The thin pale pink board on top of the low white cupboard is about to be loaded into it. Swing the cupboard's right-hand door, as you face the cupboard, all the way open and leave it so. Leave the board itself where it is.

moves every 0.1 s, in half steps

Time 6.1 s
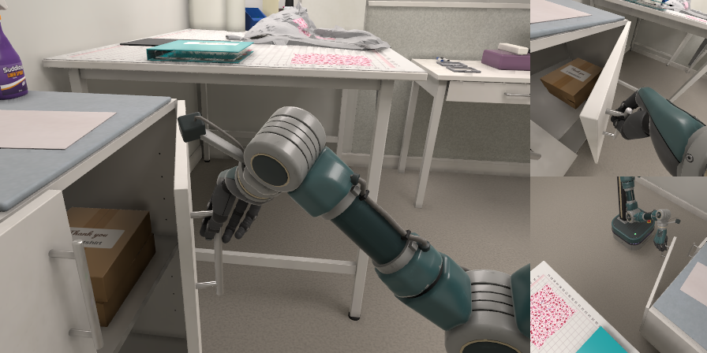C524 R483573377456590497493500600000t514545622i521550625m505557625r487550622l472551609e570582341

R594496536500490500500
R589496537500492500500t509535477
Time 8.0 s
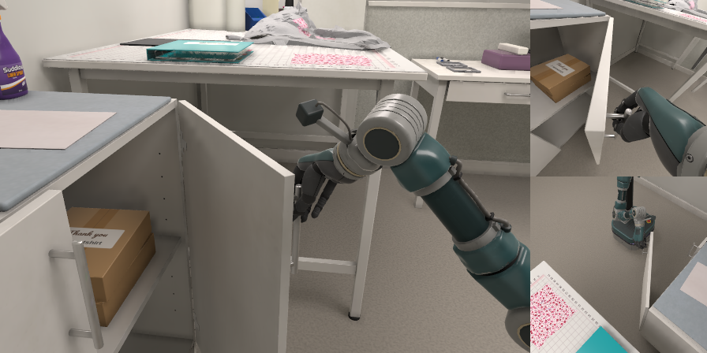C524 R511573391457590493483500599001t514541622i521554625m505561625r487555622l472554609e595586350

Rt501481502i500518500m499514500r501514500l500518501
Rt500481502i500517500m499514500r501515499l500519500
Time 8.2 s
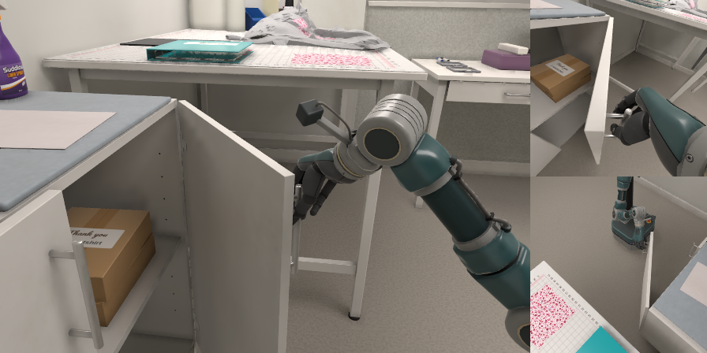C524 R511573391457590492483500599022t515530624i521566626m505569626r487564622l472565609e595586350

Rt500487501m499508500l500512500
Rm500502500r500508500l501507500
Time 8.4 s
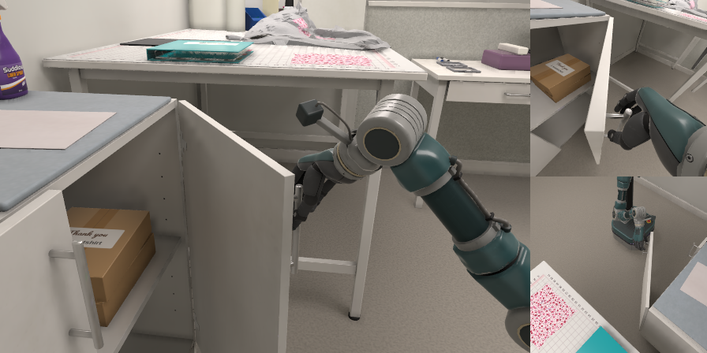C524 R511573391457590492483500599041t514520624i521575625m504577626r488572621l472576609e595586350

hold
Rm500499500
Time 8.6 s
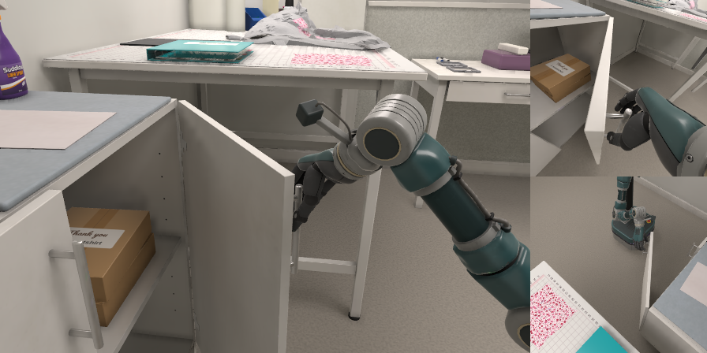C524 R511573391457590492483500599043t514518625i521576625m504577625r488576622l473579610e595586350

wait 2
R504498499
R520498501
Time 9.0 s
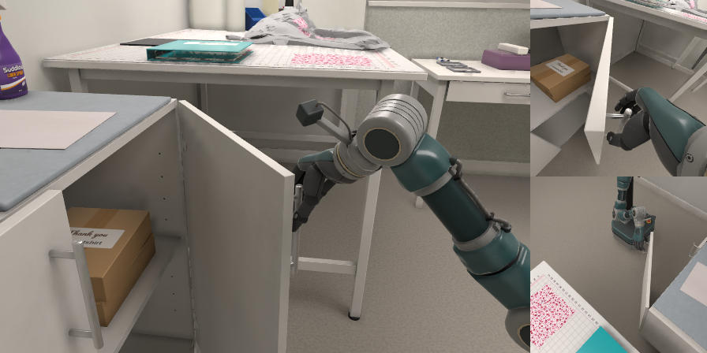C524 R511573391457590492483500599044t515517625i521576625m504576626r488577622l473579610e595586350

R541498503
R564498501500506500500
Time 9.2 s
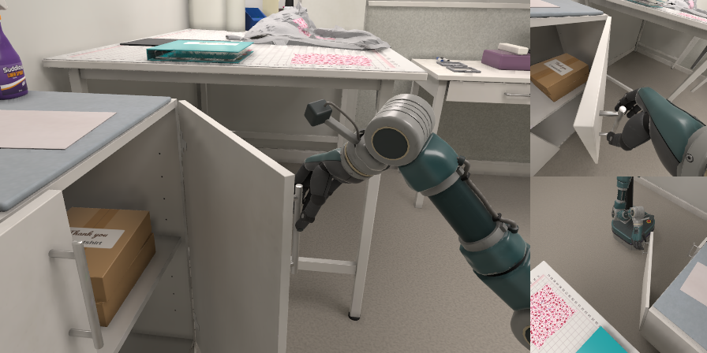C524 R515573391457590492483500599044t515517625i521576625m504576626r488577622l473579610e598587349

R577496490500512500500
R569496455500518500500
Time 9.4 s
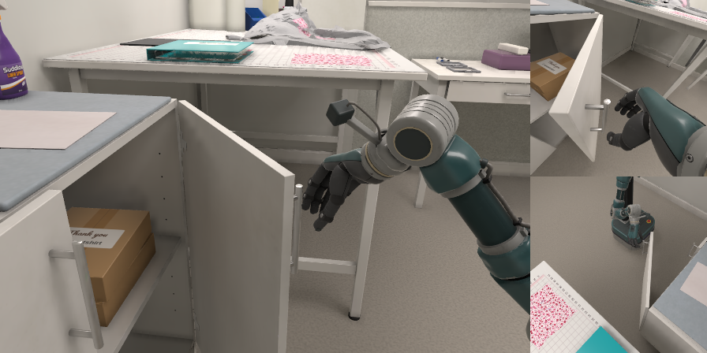C524 R523573391456590494487500599044t515517625i521576625m504576626r488577622l473579610e603588347

R547496420500524500500
R509496401501528498500e484516462
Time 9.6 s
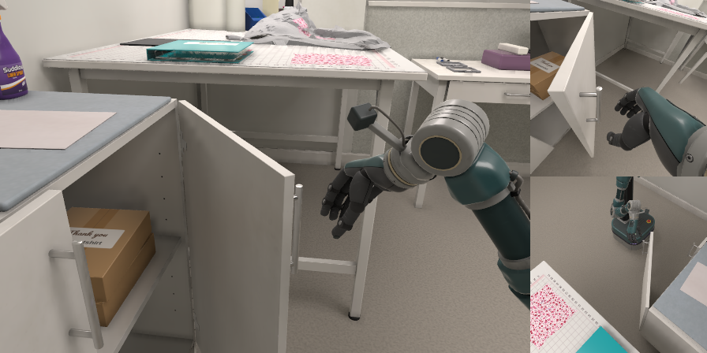C524 R528573383456590498495500600044t515517625i521576625m504576626r488577622l473579610e606591342

R475496396501530498500e448508471
R446496404500532500500e405512432
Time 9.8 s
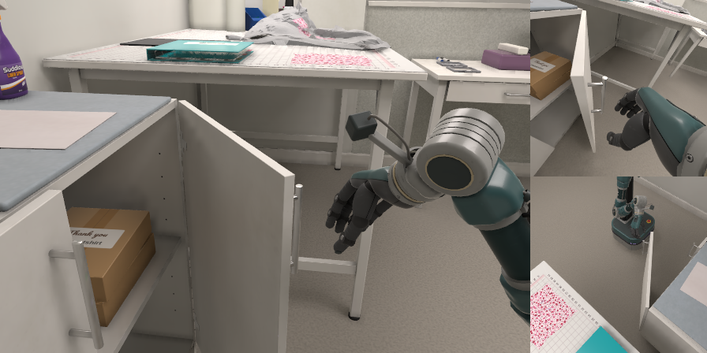C524 R526572372456590503506500600044t515517625i521576625m504576626r488577622l473579610e601591339

R429496412500532500500e375514380
R413496424498532499500e374498378
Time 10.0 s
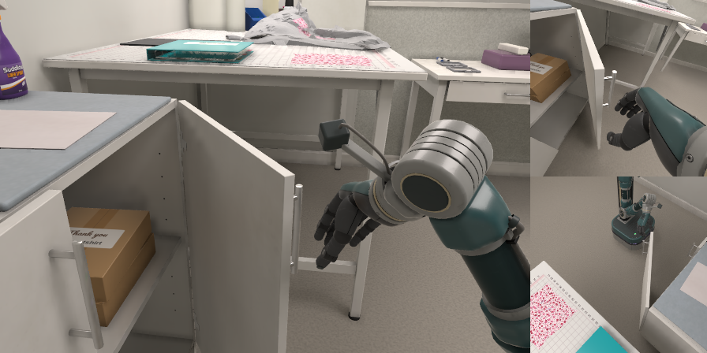C524 R519572364457590508518500598044t515517625i521576625m504576626r488577622l473579610e588593327

R404496442500532500500e386478404
R397494467500532500500e395464431
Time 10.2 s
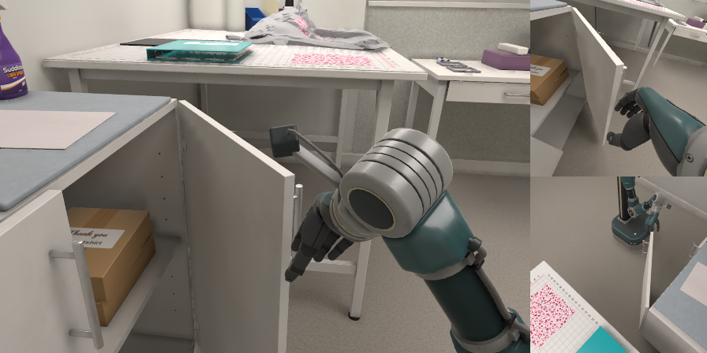C524 R509572358458590513530500595044t515517625i521576625m504576626r488577622l473579610e575591316

R393494489500530500500
R397494519502528501500
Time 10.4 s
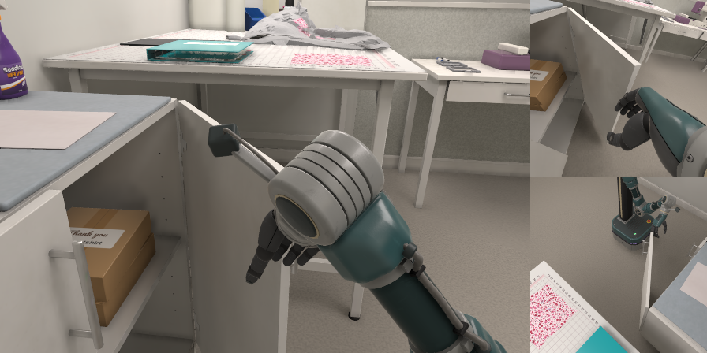C524 R497571357460590518541500591044t515517625i521576625m504576626r488577622l473579610e564586312

R411494546502526501500
R436494567499522502500
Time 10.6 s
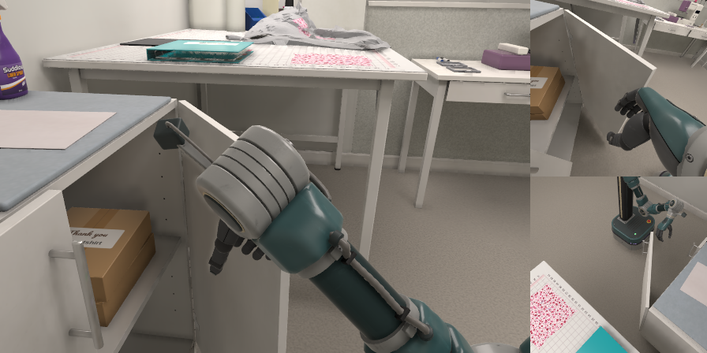C524 R487571362463590522550499587044t515517625i521576625m504576626r488577622l473579610e556580312

R465494580499518502500
R504494574501512502500
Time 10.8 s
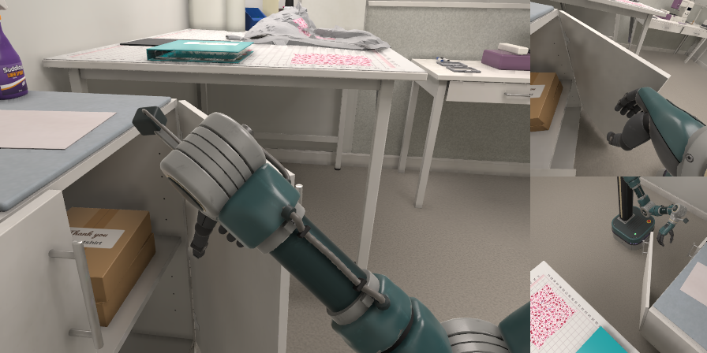C524 R483570370464590524556500583044t515517625i521576625m504576626r488577622l473579610e551576316

R537496560501508502500
R564496547503504505500e537526533
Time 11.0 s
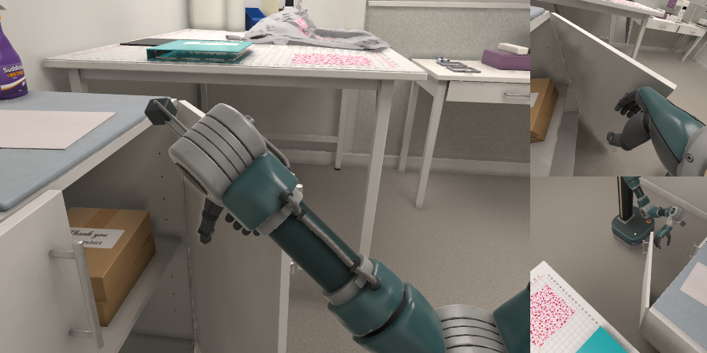C524 R486570377464590526558500581044t515517625i521576625m504576626r488577622l473579610e552576319

R578498540503500505500
R591500546503498505500
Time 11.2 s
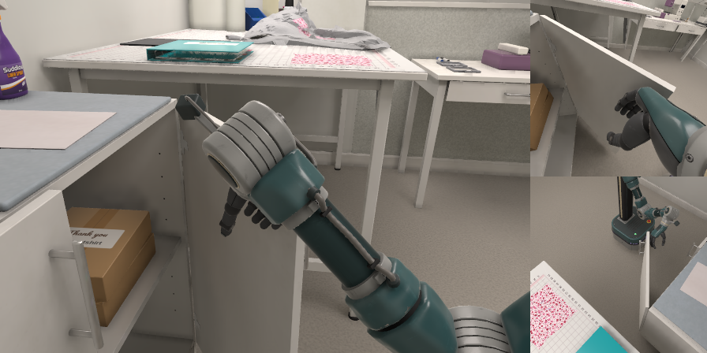C524 R494570381463589527559500581044t515517625i521576625m504576626r488576622l473579610e557580322

R593500553503496505500
R594498559503496503500
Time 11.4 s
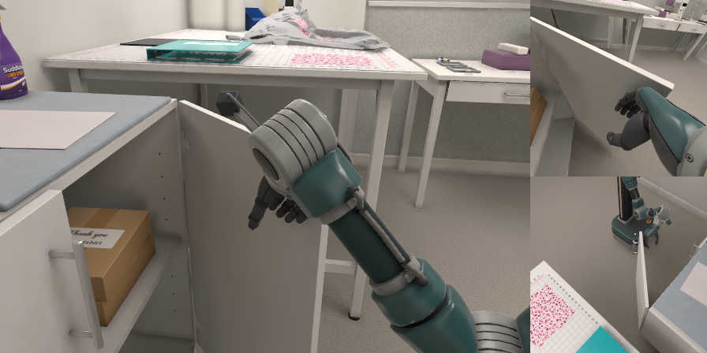C524 R504570387461588527557501582044t515517625i521576625m504576626r488576622l473579610e564584325

R593498563503498503500
R587498568503498505500e560518537
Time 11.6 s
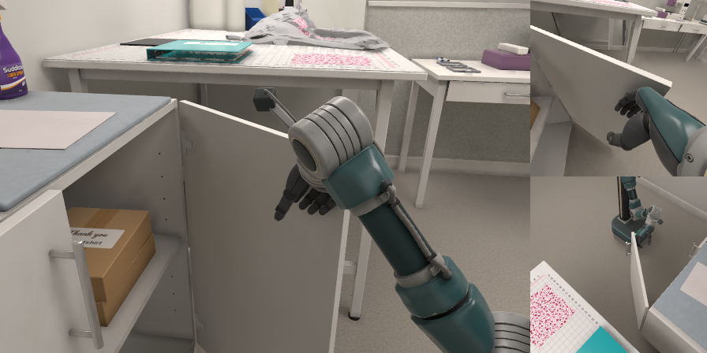C524 R513570394460587527557500582043t515517625i521576625m504576625r488577622l473579610e570587328

R584498573503498505500e560514539
R578498578505498504500e554510538
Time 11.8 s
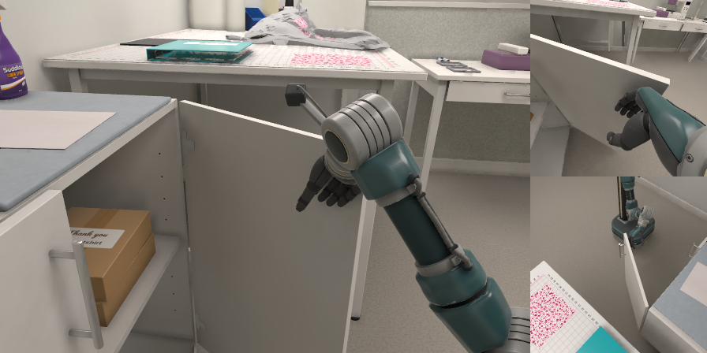C524 R522570401458586528556501583043t515517625i521576625m504576625r488577622l473579610e576588332

R576500579505498504500e549506534
R571498582503498505500e542502537
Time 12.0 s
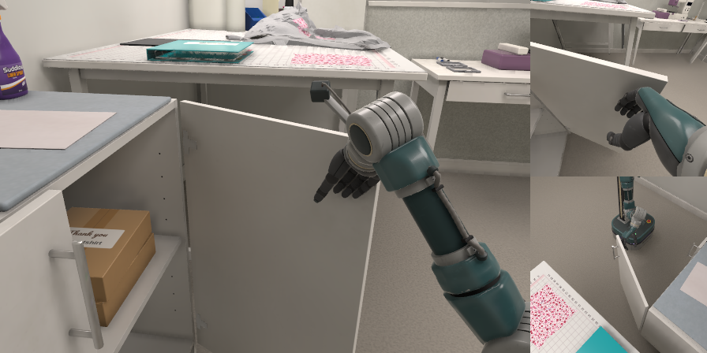C524 R530570410456585529555500584043t515517625i521576625m504576625r488577622l473579610e582589336

R567498587503498505500e537496539
R562498592503498505500e532492540
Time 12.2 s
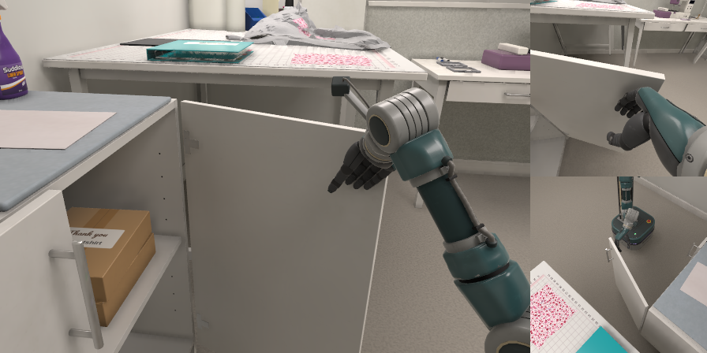C524 R537570419454584529554500584043t515517625i521576625m504576625r488577622l473579610e586589340

R557498593503498505500m500501500e529488543
R550498595505498504500
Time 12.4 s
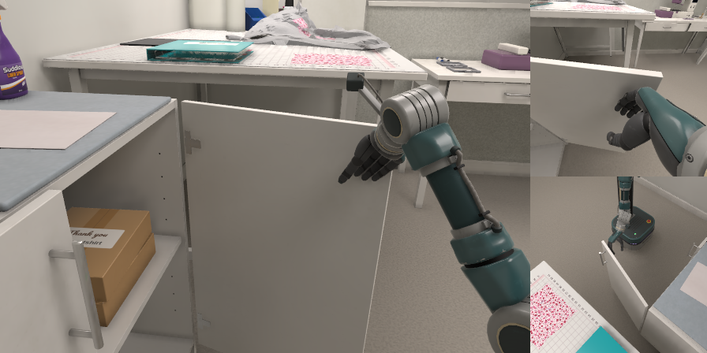C524 R543570430452583529553501585043t515517625i521576625m504576625r488577622l473579610e589587344

R546498598505498504500
R541498601503498505500
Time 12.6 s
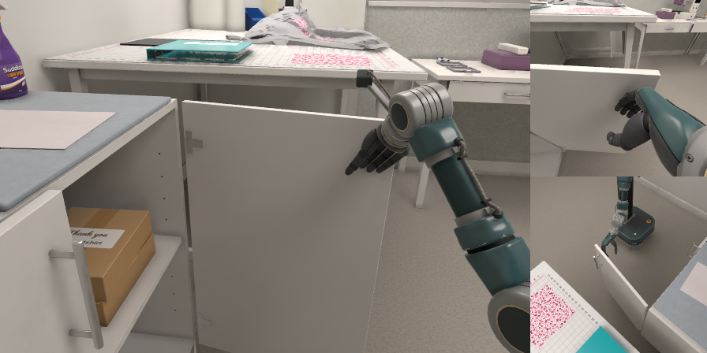C524 R548570440451582530552500585044t515517625i521576625m504576625r488577622l473579610e591585349

R534498603503498505500
R527498603e511462557
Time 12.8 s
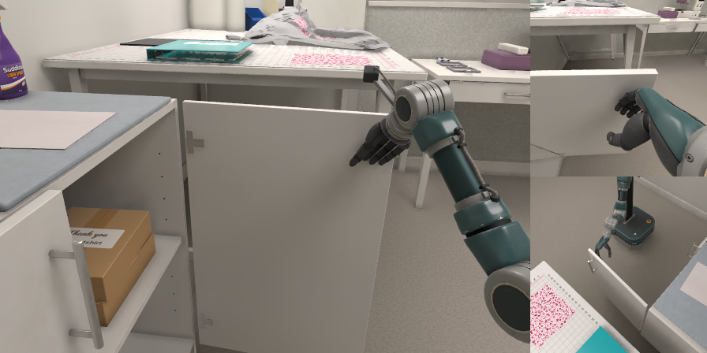C524 R552570452449581530551501586044t515517625i521576625m504576626r488577622l473579610e592582355

R524498602503500503500e511458559
R517498596503500503500e505456555
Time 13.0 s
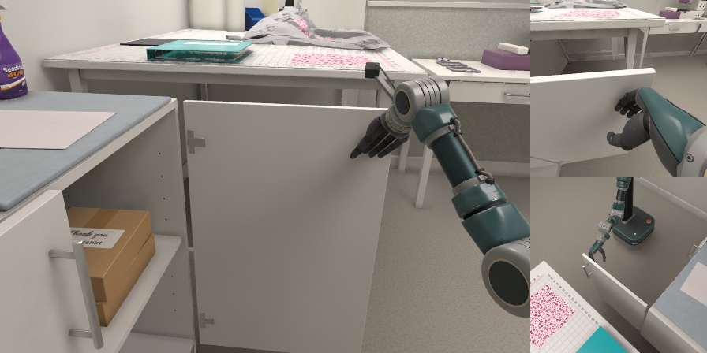C524 R554570463449580530551500586044t515517625i521576625m504576626r488577622l473579610e593577361

R510498590503498503500
R504498582503498503500
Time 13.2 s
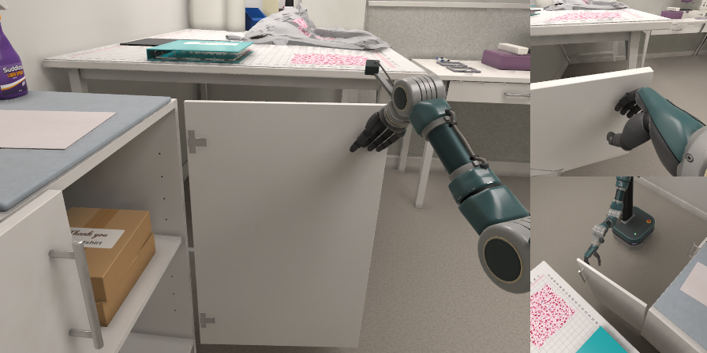C524 R556570473447580530550500587044t515517625i521576625m504576626r488577622l473579610e593572367

R502498573
R497498563
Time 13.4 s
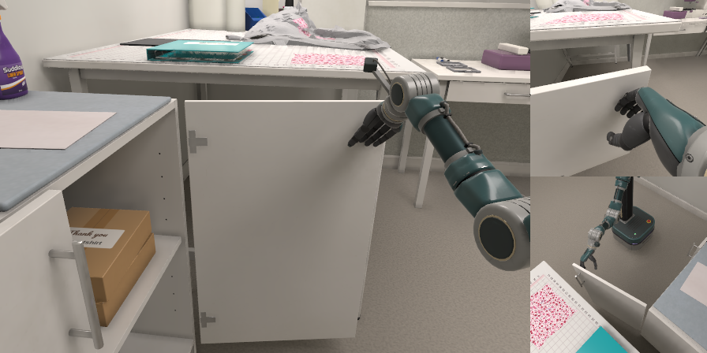C524 R556570481446579530550501587044t515517625i521576625m504576626r488577622l473579610e593567372

R495498555502500501500
R496498545
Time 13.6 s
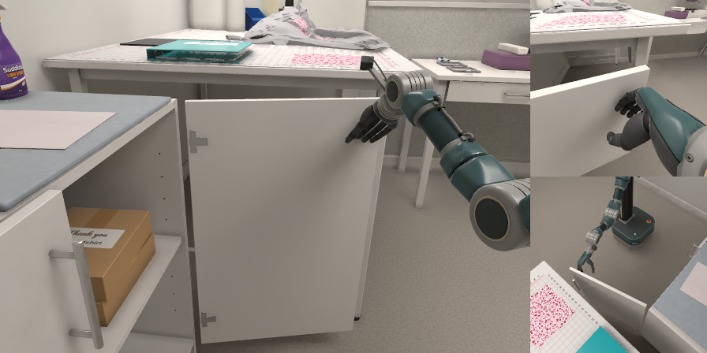C524 R556570488446579530550500587044t515517625i521576625m504576626r488577622l473579610e592562376

R496498536502500501500
R497498526
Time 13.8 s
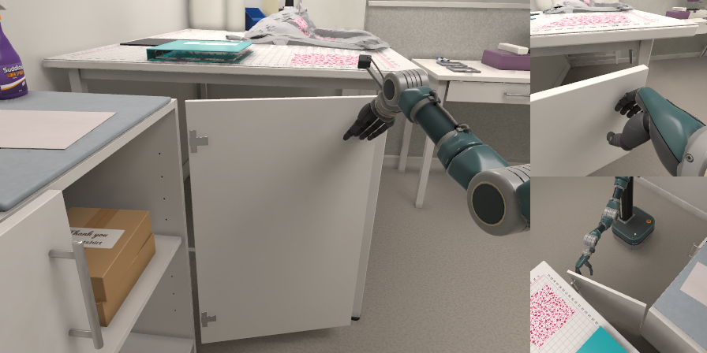C524 R555570492446578531550500587044t515517625i521576625m504576626r488577622l473579610e591558378

R499498518
R499500510i500502500
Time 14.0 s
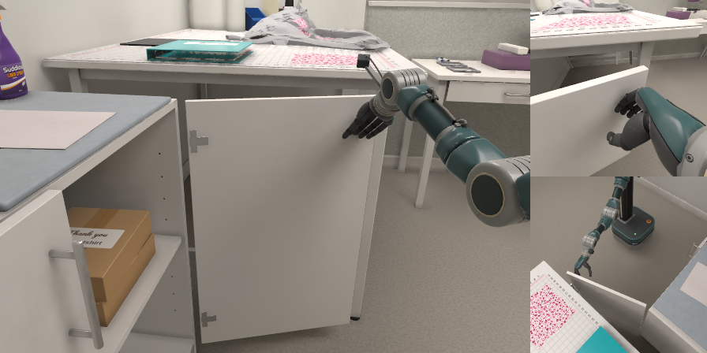C524 R555570494446578531550500587041t515517625i520571625m504576625r488577622l473579610e591556380

Ri501506501
Ri501508501
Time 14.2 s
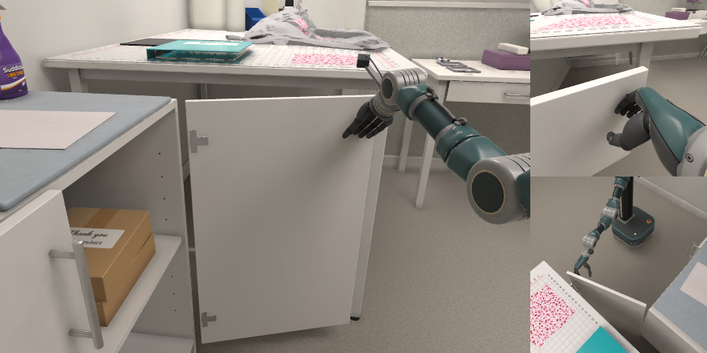C524 R555570494446578532550500586040t515517625i520570625m504575625r488577622l473579610e591556380

Ri502510501
R498500499t500499500i502512500m500504500r500501500l500501500
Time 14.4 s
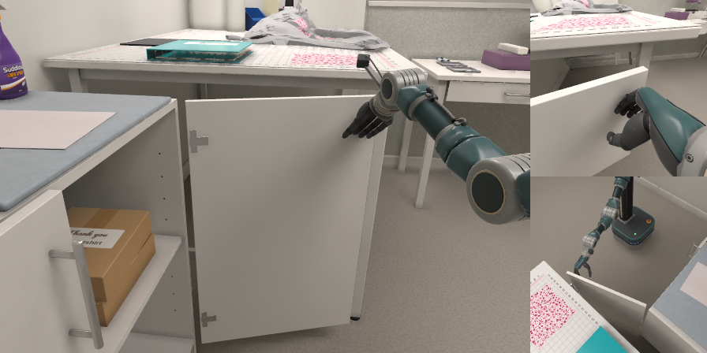C524 R555570494446578532551500586040t515517625i520570625m504575625r488577622l473579610e591556380

R501500482t500494500i502519500m500510500r500507500l500506500
R507498458t500488500i502527499m500517500r500512500l500512499
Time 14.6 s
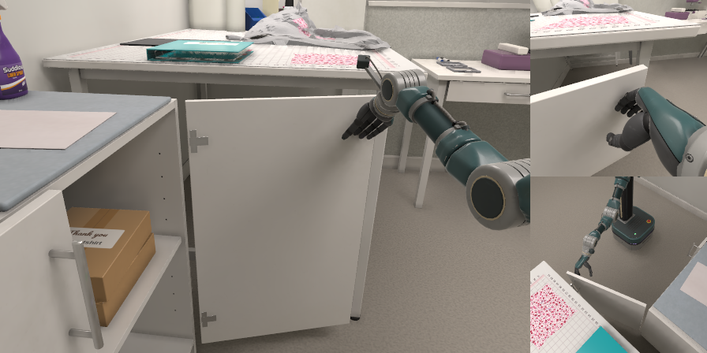C524 R555570492446578532550500586053t514514625i521581625m504582625r488581622l473584610e591557379

R516494436t501484500i502531497m500517500r500515500l500514497
R522492419t501483500i501521498m500515500r500516499l500513495
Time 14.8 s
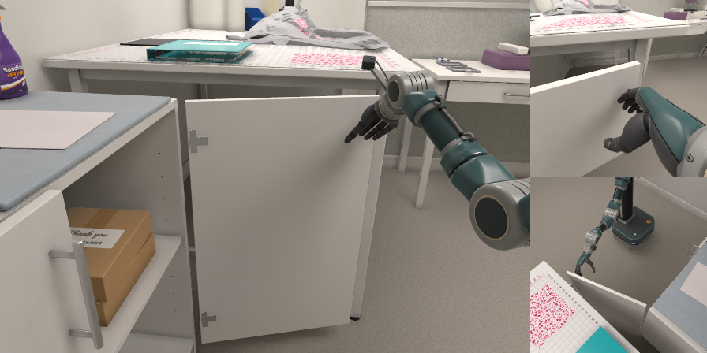C524 R557570485446578532550500587080t515503625i522603624m504594625r488592622l473593608e592563375

R525490409t500483499i499509500m500514500r500517499l500511495e522562450
R525490409t500488498m500511500r500510500l499510495e522556452
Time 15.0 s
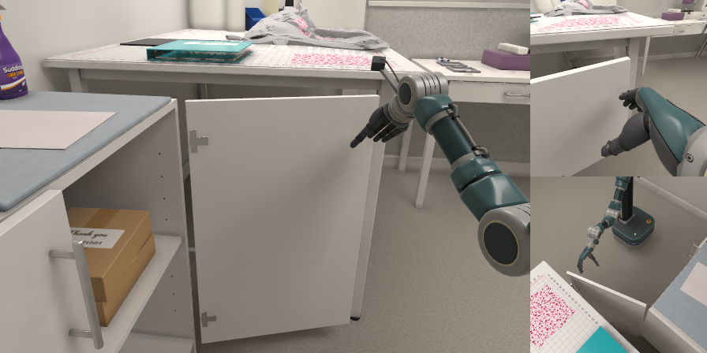C524 R560568476446578532550499587096t515491624i522608623m504603626r488603622l473599605e594570369

R524490415i499497501m500506500r500507500l499507496e517546455
R519490422l499504498e513538460
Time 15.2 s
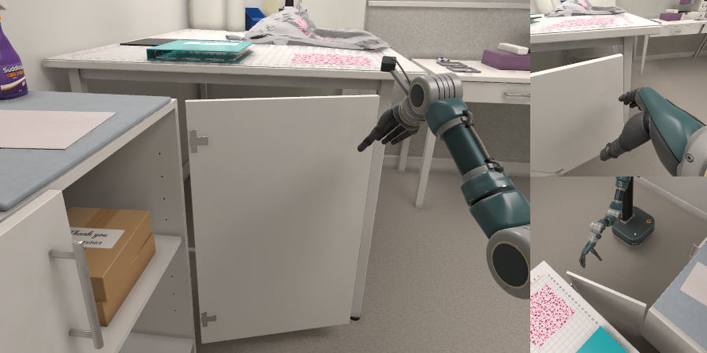C524 R562567467446578532550499587096t515489623i521604625m504606626r488606622l473601604e596575364

R517490438e510526470
R512494456e508518479
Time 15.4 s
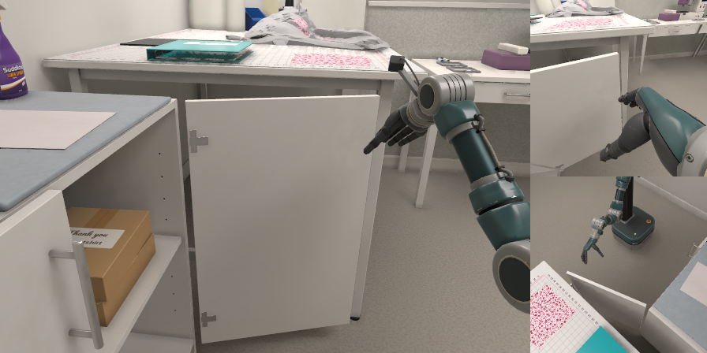C524 R563566462446578532550499587096t515488623i521603625m504606626r488607622l472604603e597579361

R507496475
hold
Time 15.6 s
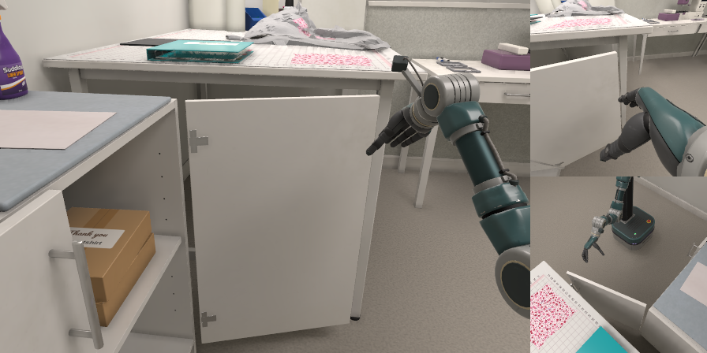C524 R564566460446578531550500587096t515488623i521603625m504606626r488607622l472604602e598580359

R501500496
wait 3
R501498496
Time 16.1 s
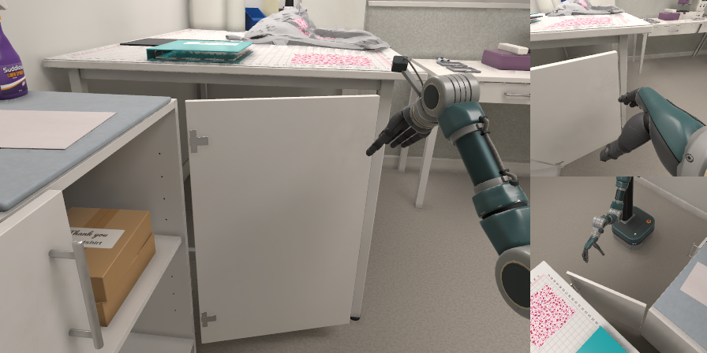C524 R564567460446578531550500587096t515488623i521603625m504606626r488607622l472604602e598580359

hold
hold
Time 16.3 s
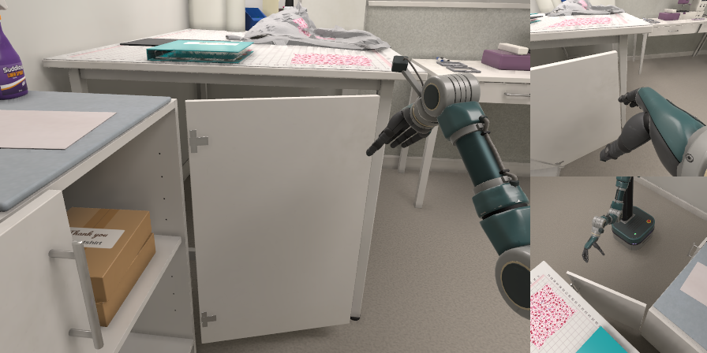C524 R564566460446578531550500587096t515488623i521603625m504606626r488607622l472604602e598580359

R501498498
hold
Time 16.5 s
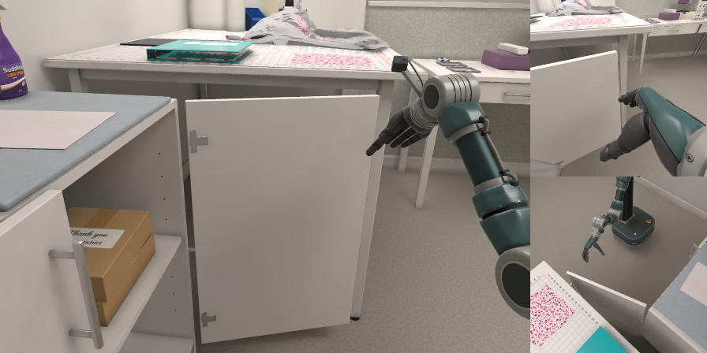C524 R564567460446578531550500587096t515488623i521603625m504606626r488607622l472604602e598580359

hold
hold
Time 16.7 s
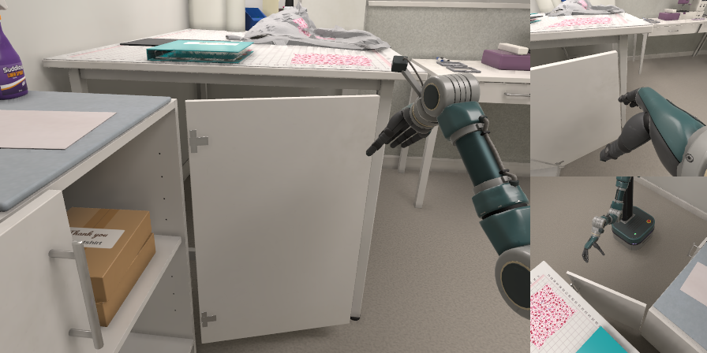C524 R564566460446578531550500587096t515488623i521603625m504606626r488607622l472604602e598580359

hold
hold
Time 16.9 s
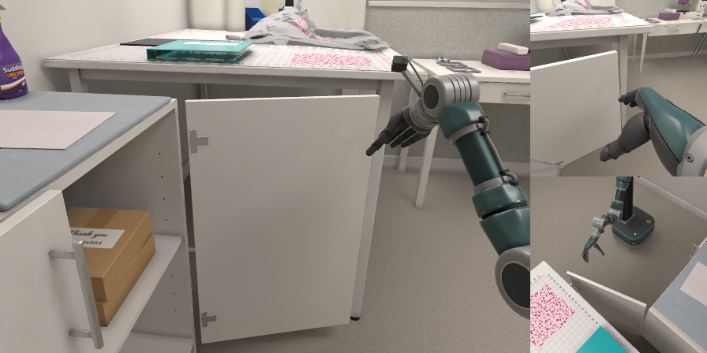C524 R564566460446578531550500587096t515488623i521603625m504606626r488607622l472604602e598580359

done
